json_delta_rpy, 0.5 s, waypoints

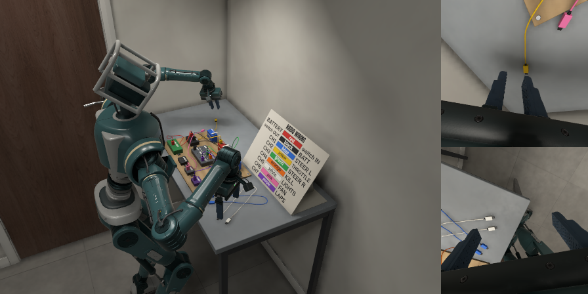R 260 -417 205, -1 1 -100, -81 -58 0, 110. L 576 377 135, 31 11 -95, -72 67 -15, 25. Base. Camera -169 -1259 1109, 35 74 -57, 90 -43 -1

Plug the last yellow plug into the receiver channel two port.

{"right": {"position": {"x": 0.2, "y": 0.0, "z": -0.4}}, "left": {"position": {"x": 22.4, "y": 45.3, "z": -26.4}, "rotation": {"roll": 22.2, "pitch": -8.4, "yaw": -7.1}}}
